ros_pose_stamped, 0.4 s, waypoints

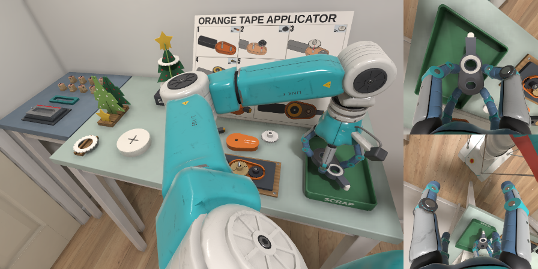R 286 43 152, 0 0 -100, 0 100 0, 126, tips 0 -73 123, 72 0 123, 0 72 123, -72 0 123. L 416 250 55, 0 0 -100, -100 -2 0, 53, tips 0 33 123, 33 0 123, 0 -33 123, -33 0 123. Camera 17 249 465, 55 49 -68, 57 -81 -12
right_pose: {position: {x: 0.2865, y: 0.0431, z: 0.1517}, orientation: {x: 0.000, y: -1.000, z: 0.000, w: 0.001}}
right_gripper: {position: 0.1261}
right_thumb: {thumb_x: 0.0000, thumb_y: -0.0725, thumb_z: 0.1232}
right_index: {index_x: 0.0724, index_y: 0.0000, index_z: 0.1233}
right_middle: {middle_x: 0.0000, middle_y: 0.0724, middle_z: 0.1233}
right_ring: {ring_x: -0.0724, ring_y: 0.0000, ring_z: 0.1233}
left_pose: {position: {x: 0.4157, y: 0.2496, z: 0.0545}, orientation: {x: -0.715, y: 0.699, z: 0.002, w: 0.000}}
left_gripper: {position: 0.0530}
left_thumb: {thumb_x: 0.0000, thumb_y: 0.0333, thumb_z: 0.1229}
left_index: {index_x: 0.0329, index_y: 0.0000, index_z: 0.1228}
left_middle: {middle_x: 0.0000, middle_y: -0.0332, middle_z: 0.1225}
left_ring: {ring_x: -0.0334, ring_y: 0.0000, ring_z: 0.1227}

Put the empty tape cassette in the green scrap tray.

right_pose: {position: {x: 0.2864, y: 0.0431, z: 0.1517}, orientation: {x: 0.000, y: -1.000, z: 0.000, w: 0.001}}
left_pose: {position: {x: 0.4309, y: 0.2239, z: 0.0529}, orientation: {x: -0.653, y: 0.757, z: -0.001, w: 0.002}}
left_gripper: {position: 0.0381}
left_thumb: {thumb_x: 0.0000, thumb_y: 0.0221, thumb_z: 0.1198}
left_index: {index_x: 0.0169, index_y: 0.0000, index_z: 0.1180}
left_middle: {middle_x: 0.0000, middle_y: -0.0180, middle_z: 0.1178}
left_ring: {ring_x: -0.0173, ring_y: 0.0000, ring_z: 0.1178}
